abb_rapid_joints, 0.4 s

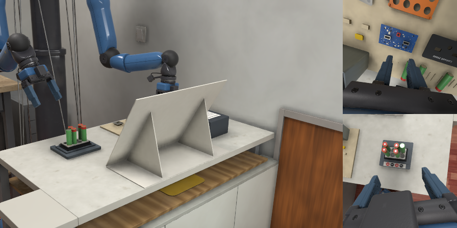R joints -16 3 114 14 -87 -24, 511 -31 174, 39 37 -84, 68 -73 0, 94. L joints 40 6 96 7 -101 -8, 403 455 65, 10 -7 -99, -51 85 -11, 33. Torso joints 767. Base. Camera 1901 -63 562, -90 32 -31, 33 94 4
T_ROB_R: MoveAbsJ [-16.5,3.3,113.6,14.2,-87.0,-23.5], vmax, fine, tool0;
T_ROB_R: g_MoveTo 94.0;
T_ROB_L: MoveAbsJ [40.2,6.3,96.0,6.7,-100.7,-7.7], vmax, fine, tool0;
T_ROB_L: g_MoveTo 32.8;
Set_torso [767.4];
Set_base [0.0,0.0,0.0];

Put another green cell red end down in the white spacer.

T_ROB_L: MoveAbsJ [40.9,6.7,94.4,1.4,-96.5,-14.8], vmax, fine, tool0;
Set_base [-0.1,-0.1,0.0];
